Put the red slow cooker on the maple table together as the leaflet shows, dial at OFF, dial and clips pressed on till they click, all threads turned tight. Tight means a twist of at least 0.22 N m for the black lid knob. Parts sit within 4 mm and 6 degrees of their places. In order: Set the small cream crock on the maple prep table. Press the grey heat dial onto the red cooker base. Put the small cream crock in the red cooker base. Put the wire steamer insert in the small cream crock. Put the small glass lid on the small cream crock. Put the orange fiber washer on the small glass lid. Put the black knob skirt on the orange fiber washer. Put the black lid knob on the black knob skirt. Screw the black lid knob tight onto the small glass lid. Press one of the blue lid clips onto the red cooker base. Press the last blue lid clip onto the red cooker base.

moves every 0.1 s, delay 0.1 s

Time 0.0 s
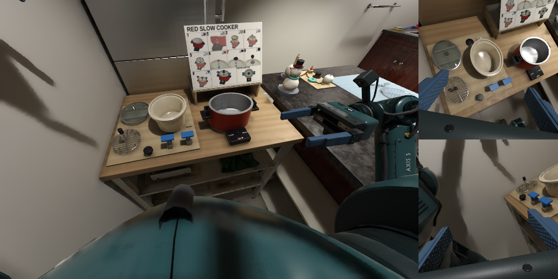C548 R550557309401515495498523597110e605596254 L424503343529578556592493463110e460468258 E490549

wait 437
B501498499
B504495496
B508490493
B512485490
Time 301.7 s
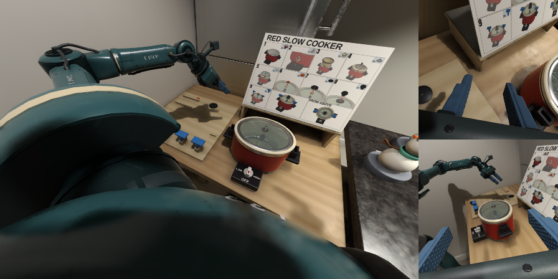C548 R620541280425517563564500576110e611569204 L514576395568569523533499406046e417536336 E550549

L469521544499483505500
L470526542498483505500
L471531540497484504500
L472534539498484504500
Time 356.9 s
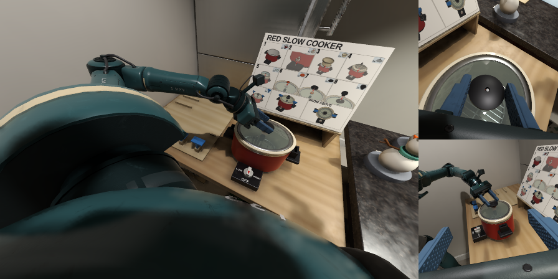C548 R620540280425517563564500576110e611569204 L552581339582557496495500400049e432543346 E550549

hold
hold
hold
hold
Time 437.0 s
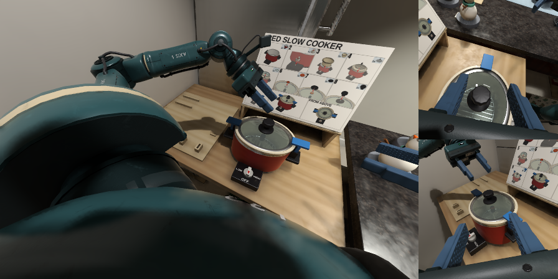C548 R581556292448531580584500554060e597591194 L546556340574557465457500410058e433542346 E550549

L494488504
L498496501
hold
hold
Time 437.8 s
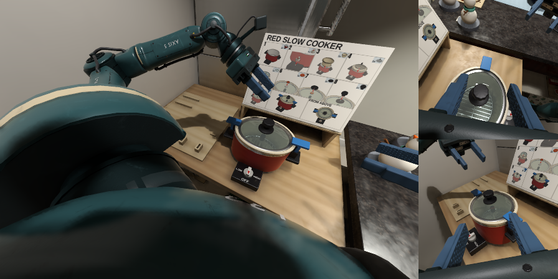C548 R581556292448531580584500554060e597591194 L543552342574557465457500410058e432541346 E550549

hold
hold
hold
hold
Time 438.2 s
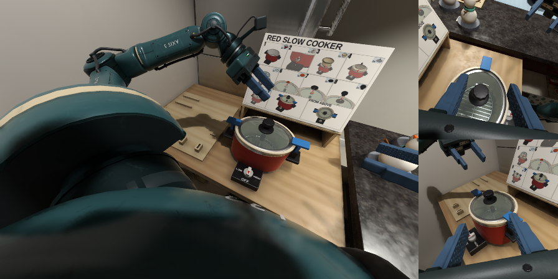C548 R581556292448531580584500554060e597591194 L543552342574557465457500410058e432541346 E550549

done
